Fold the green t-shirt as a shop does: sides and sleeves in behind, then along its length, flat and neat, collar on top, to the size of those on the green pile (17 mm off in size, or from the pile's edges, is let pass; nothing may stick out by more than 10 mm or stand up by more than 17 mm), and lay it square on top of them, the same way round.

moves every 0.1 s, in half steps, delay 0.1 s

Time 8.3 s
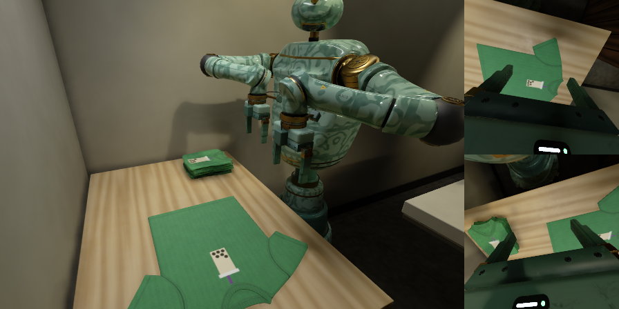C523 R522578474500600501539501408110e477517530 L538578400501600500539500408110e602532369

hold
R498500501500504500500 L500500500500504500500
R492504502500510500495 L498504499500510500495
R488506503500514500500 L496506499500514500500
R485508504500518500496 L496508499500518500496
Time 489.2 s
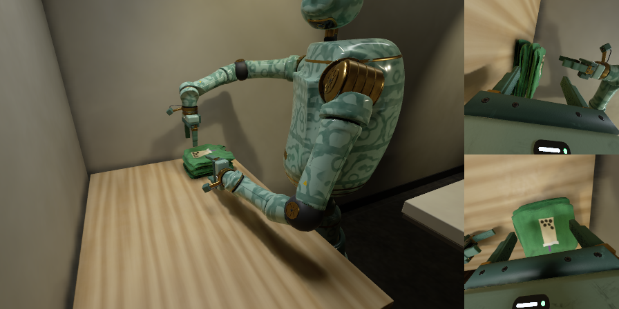C523 R455597517499600500458499591106e512522560 L476614481448514584493401512082e543591375

R531456508
R533460508
R531462508500498500500
R529468507
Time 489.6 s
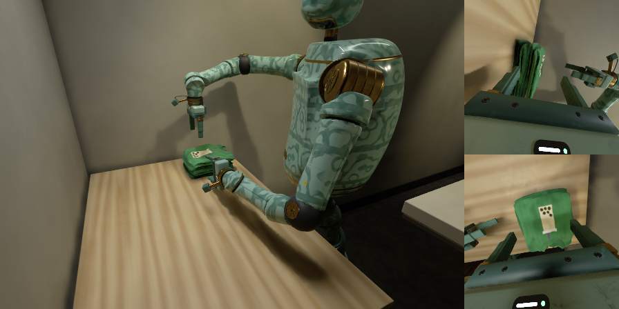C523 R461589518499600500458500591109e515518564 L476614481448514584493401512082e543591375

R517480504
hold
hold
hold
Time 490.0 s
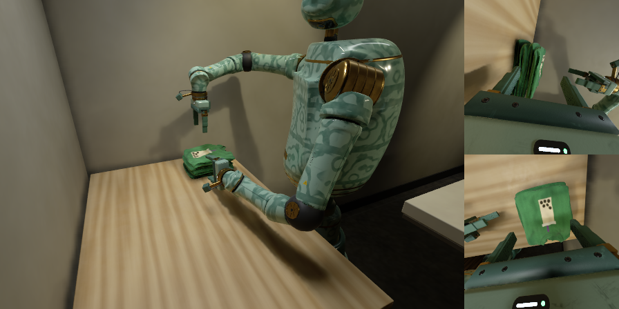C523 R464584519499600500457499590109e517515567 L476614481448514584493401512082e543591375

R503502510502500499486 L502500501500500500487
R501504520502500501471 L503502505500500500474
R499506529502500501500 L504504507
R499508535504500501460 L504504509498502501487
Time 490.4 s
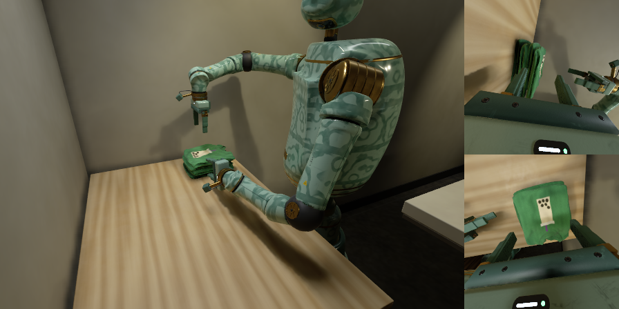C523 R464585521499600501457498590109e518515568 L476614481448514584493401512056e543591376

R500512539504500501460 L507504511498502499500
R499514544505500503460 L507506511499502498487
R500516548507502502460 L508506514499502498500
R500518549507500502464 L506506515498504499486
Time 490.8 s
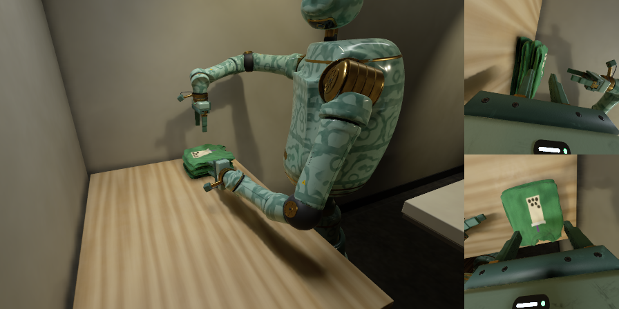C523 R464588530498600505457495590066e521516572 L477616483449515585492401513030e542591378

R500522549507500502500 L504506515
R500528548507500504484 L504508515498502501490
R499530546507500504500 L507508519498504499500
R501532543509500504489 L505506519
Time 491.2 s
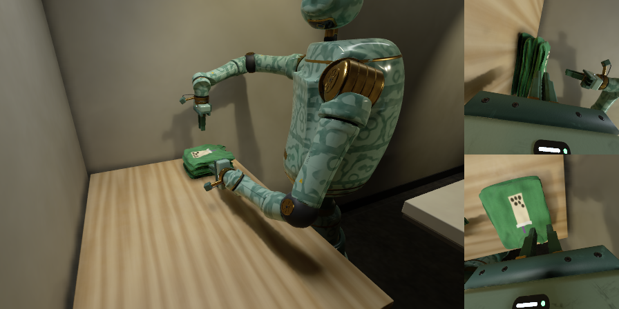C523 R464592539496600509457490590018e524518574 L478617486451516585492401515003e541591379

R499536537509500504500 L501504518498502499500
R500538533507500504500 L501506518498502499500
R501540529507500502500 L501504520498504499500
R503542526507500502500 L501504518
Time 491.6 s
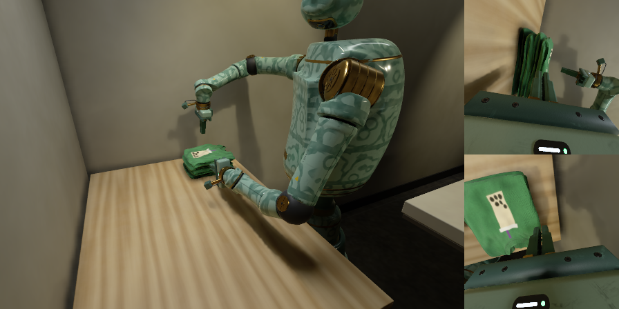C523 R463600547493599514458484589004e525521576 L478618490453518586491402516003e539591382

R501542518507500504500 L498502517498502501500
R502540516507500504500 L498504517498504499500
R503540512507500502500 L498502517
R500538508505500503500 L497500513
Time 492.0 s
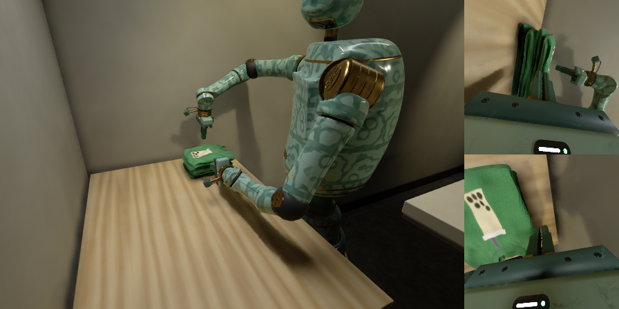C523 R464608552491598519458479588004e525525576 L478619494455520587491402518003e536590385

R501534504505500503500 L499502513
R501528502505500503500 L499502511500502500500
R502524501 L498500509
R502518499502500501500 L498500507498502499500
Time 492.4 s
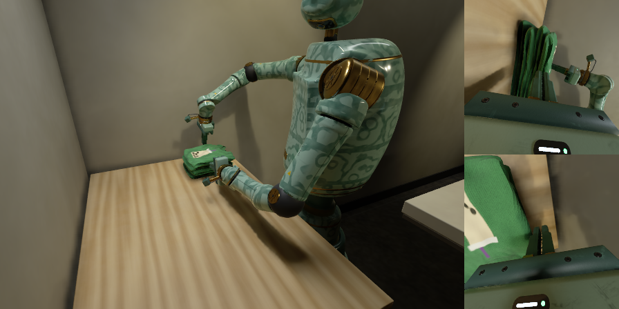C523 R464616553490597523459475588004e524529574 L477620497456520587491402518003e534590388

R502510499
hold
hold
hold
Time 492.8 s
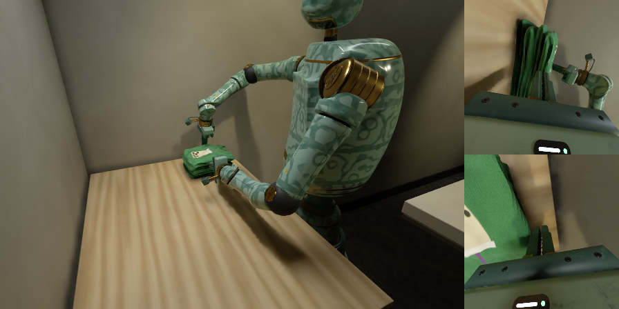C523 R464619553489597524459474587004e524530574 L477620498457521588491402519003e532589388

L500498500
R501500498 L501498502
L499498504
R503500495 L499500504
R502500493 L497498505
R504502493 L498498507
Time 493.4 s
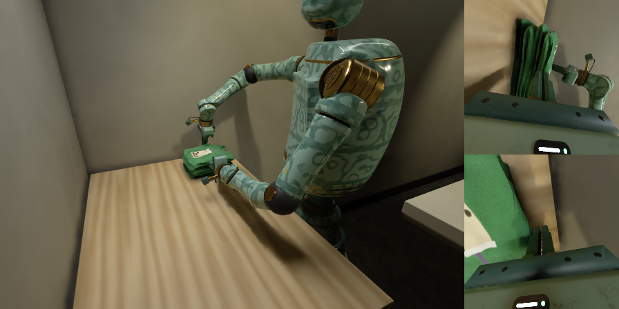C523 R464619553489597524459474587004e524530574 L477620499457521588491402519003e532589389

R504502493 L496498509
R504504493 L498498509
R502504493 L498498509
R502504493 L496500509
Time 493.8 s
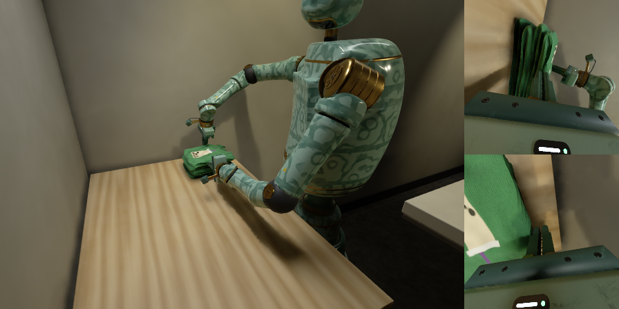C523 R465619551489596524459474587004e524531573 L476620500457521588491402519003e531589390

R502504493500498500500 L496498509
R504506493 L498498507502500501500
R504506493 L498498507
R503504495 L498500507
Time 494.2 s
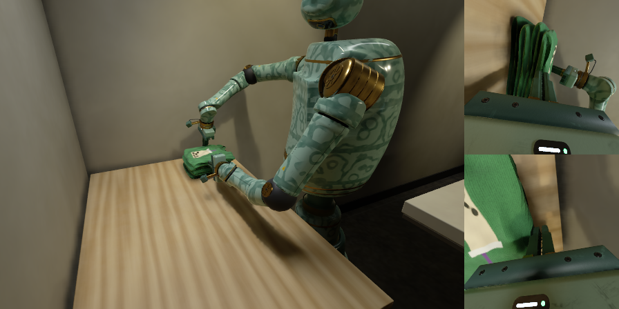C523 R465620550489596524458474587004e523531573 L475620502457521588491402518003e531589392

R501504496 L498498507
R501504498498500501500
hold
L500500500
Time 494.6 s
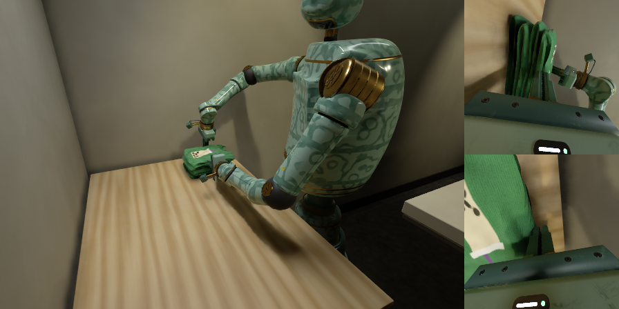C523 R465621549489597524458474587004e523532572 L474620504457520588491402518003e531589394

hold
hold
hold
L505498495
L510498489
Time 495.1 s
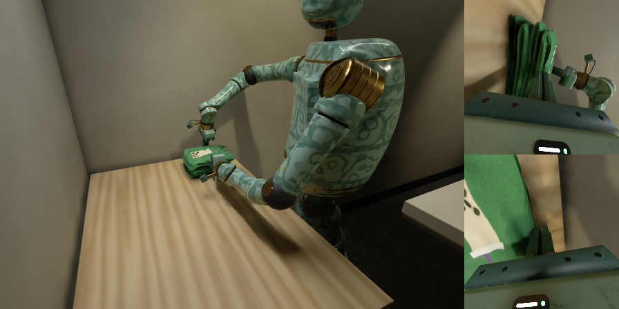C523 R465621549489597523458474587004e523532573 L474620504457520588491402518003e531589394

L515500486
L519498487
L524498488
L529500491
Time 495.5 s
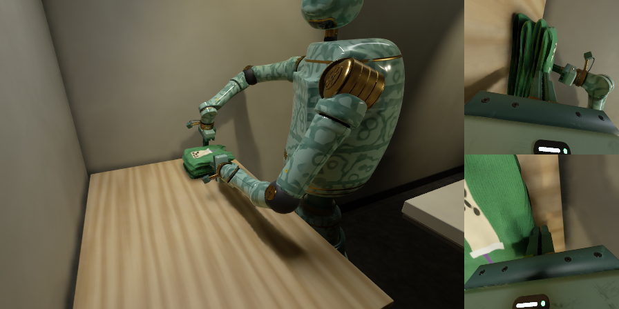C523 R465621549489597523458474587004e523532573 L478619501457520588491402518003e533590391

L534500497
L537498501
L540500504
L541500508
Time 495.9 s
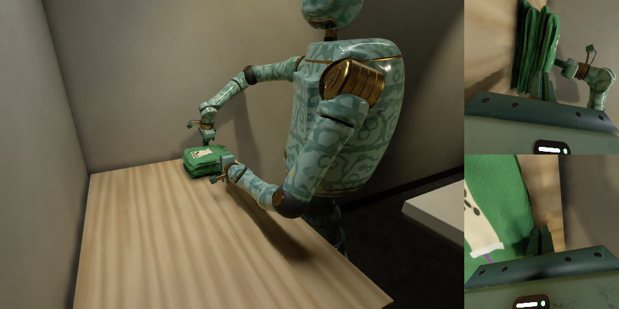C523 R465621549489597523458474587004e523532573 L485619500457520588491402518003e538591388

L539498515
L535498516499502498500
L531500517
L525500516
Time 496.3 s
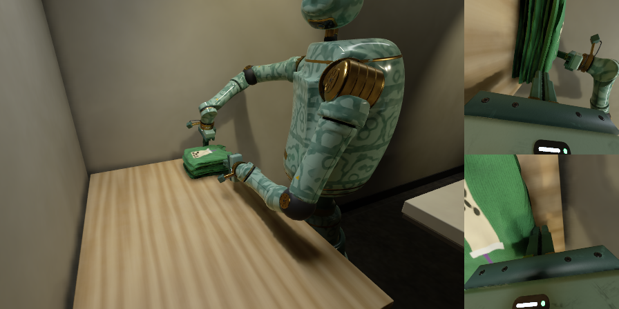C523 R465621549489597523458474587004e523532573 L493619503457521588491402518003e543594389

L521500515
L514500513
L509500510
L504498509
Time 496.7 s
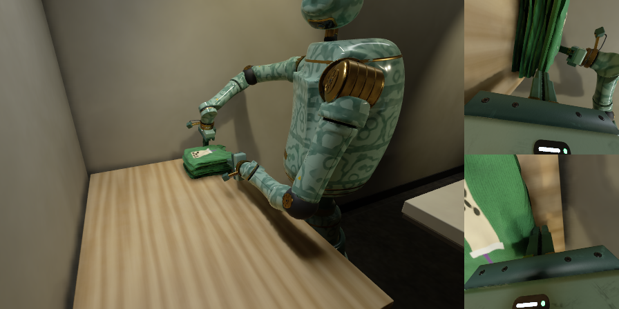C523 R465621549489597523458474587004e523532573 L497620506458521588490402518003e545595392

L500498508
L498500507
L498500507
L496498509
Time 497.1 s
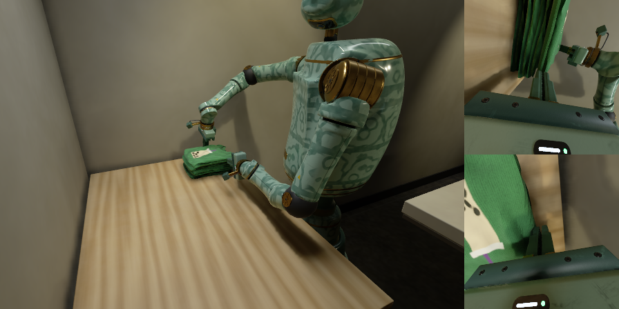C523 R465621549489597523458474587004e523532573 L496620508458521588490402518003e545595393

L495498512
L495500514498500501500
L497500513
L497498511
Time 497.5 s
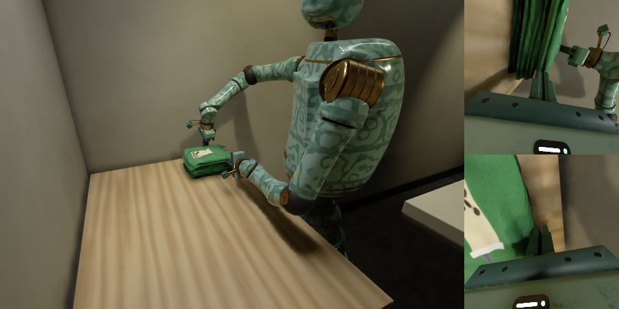C523 R465621549489597523458474587004e523532573 L495620510458521588491402519003e544594395

L495498512
L494500510
L496500509
hold
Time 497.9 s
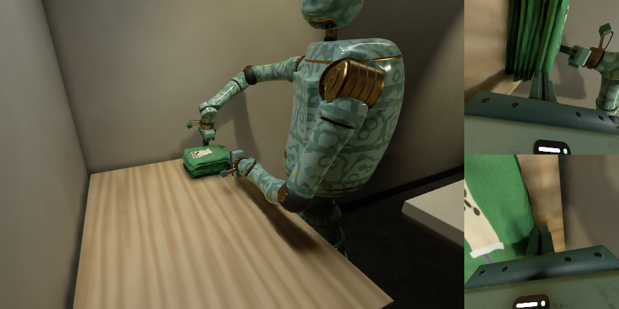C523 R465621549489597523458474587004e523532573 L494620513458521588491402519003e543594398

L499498502
hold
L501500502
hold
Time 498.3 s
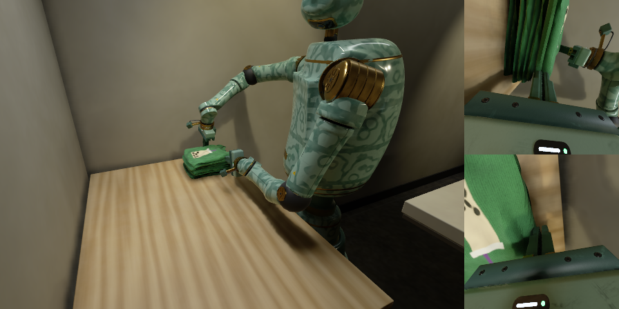C523 R465621549489597523458474587004e523532573 L494619513458521588491402519003e543594398

hold
hold
R500498500 L503498495
R501496502 L504498491
R500492506 L505500486502498499500
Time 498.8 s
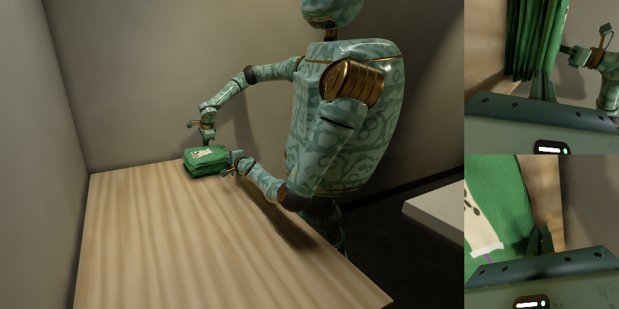C523 R465621549489597523458474587004e523532573 L494619513458521588491402519003e543594398

R498488509 L504500484
R497484511 L506498482501498502500
R495482512 L505498480501498502500
R496476509 L507498478502498501500
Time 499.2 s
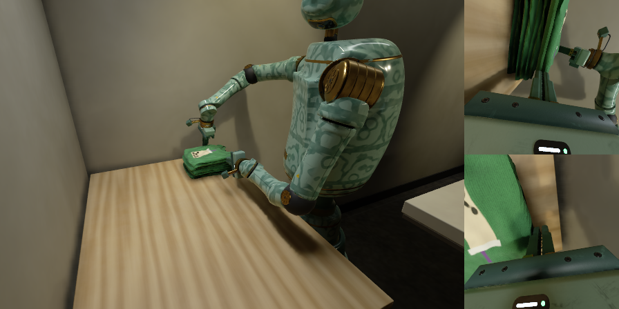C523 R465619551489597523458475587004e524531573 L495619509456521588491402519003e545595396

R498470507 L504498476502496501511
R499470502 L506496476
R498472501498500499500 L504496474502496501510
R498472499495500497500 L501498471
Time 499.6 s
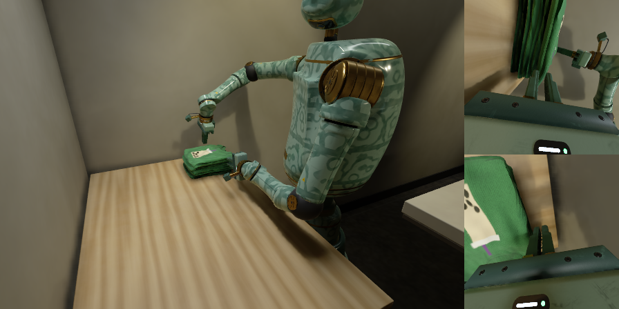C523 R464613552489597523458475587004e525528575 L496619505454519587491402517024e549596392

R497470497493500498514 L501496471502496501510
R497468495493500498500 L499494471
R496468493493500498516 L497496472502496501509
R496466491493500496500 L493496473502496501500
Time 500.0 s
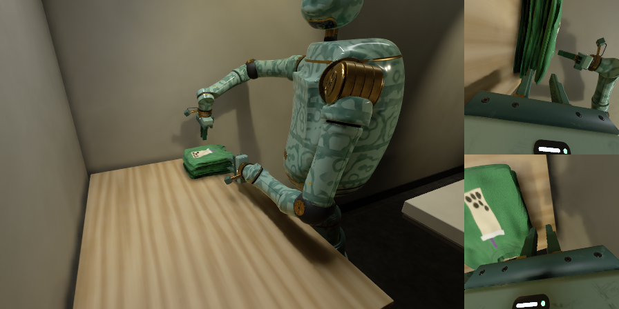C523 R463607552491598518457479588032e526525576 L496618499452518586491402516043e552596387

R495464489493502496515 L493496473502496501510
R495464487493502496500 L492494475
R492464486493500496516 L490494476502496501510
R492466484493500496500 L487494474
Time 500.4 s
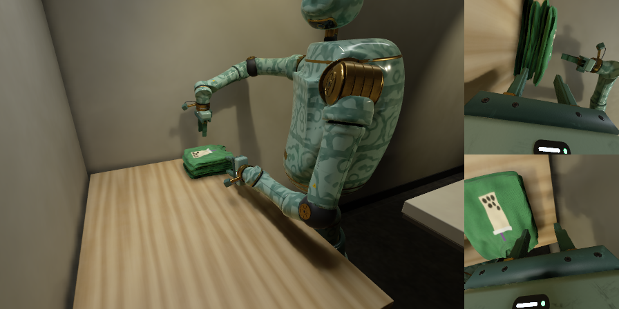C523 R462600549494599513458485589062e526522576 L495617493450516585492401514063e554596383

R493466481493500496515 L488494476502496499510
R491466480493500498500 L486494479
R491466480493500498515 L487496481501496502510
R490468478493500496500 L485494483
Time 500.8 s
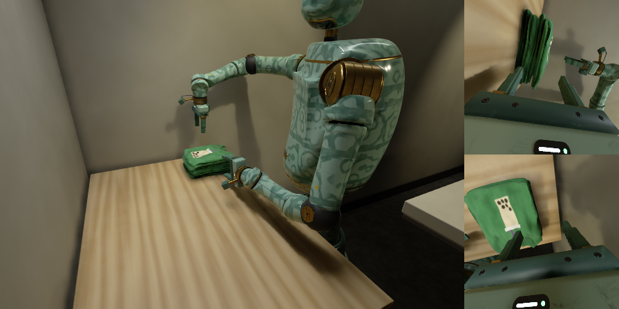C523 R460593545496600508457491590093e524519575 L492616488448515584492401513083e555595380

R490470478493500496515 L488494487502498501500
R488472478493500498500 L486494487502498499500
R490474478493500498500 L489498488
R490476478 L489496490500498500500
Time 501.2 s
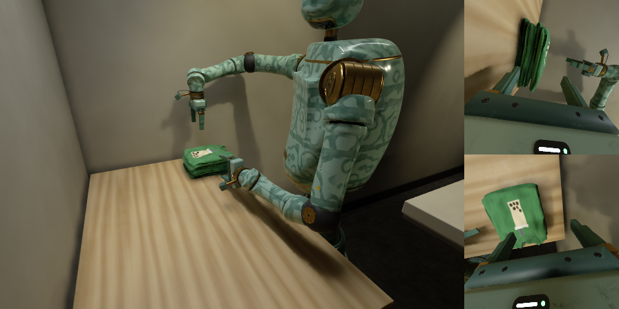C523 R458586540499600502457498590110e522516572 L489615485446514583492401512083e554595378

R491480482496500499500 L494498491
R495486489 L497498495
hold
hold
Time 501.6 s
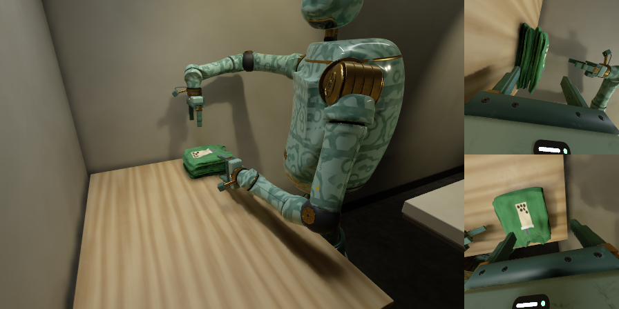C523 R456583538499600500457500590110e520515571 L487615484446514583492401512083e554594378

hold
R504500491
R510498481
R513496472499500498500
R514496467
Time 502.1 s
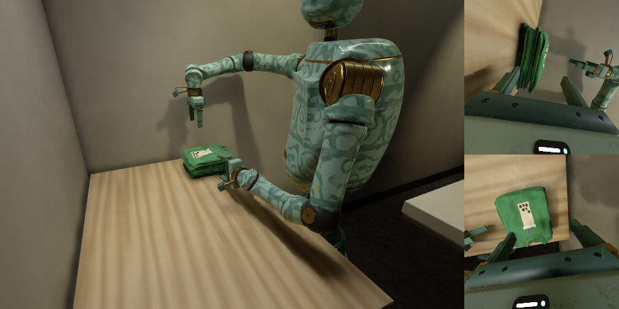C523 R458583535499600500457499590110e520515571 L487615484446514583492401512083e554595378

R517496461
R521496455
R524496448
R525496446e491490488
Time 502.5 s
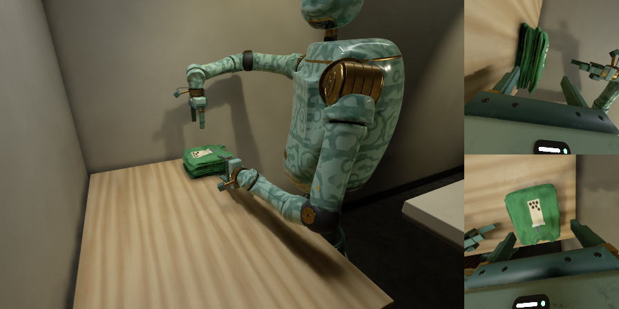C523 R462582525500600500457500590110e519515569 L488615484446514583492401512083e554595378

R525496444
R525494444
R524494442
R525496444
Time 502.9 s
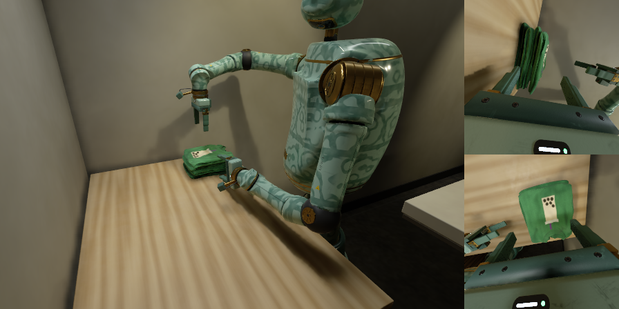C523 R467582514500600500457500590110e516513566 L488615484446514583492401512083e554594378

R524496448
R522496451
R520496458
R517496462
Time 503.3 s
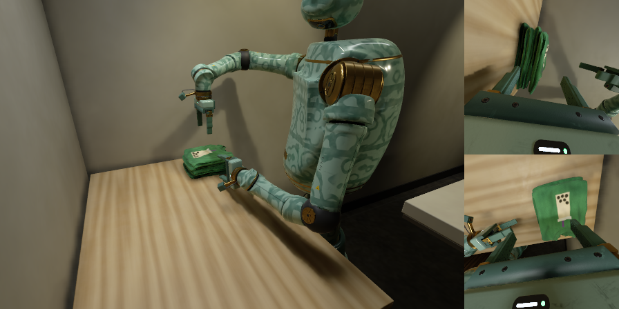C523 R471581505500600501457499590110e514513563 L488615484446514583492401512083e554594378

R513496470
R510498477
hold
hold
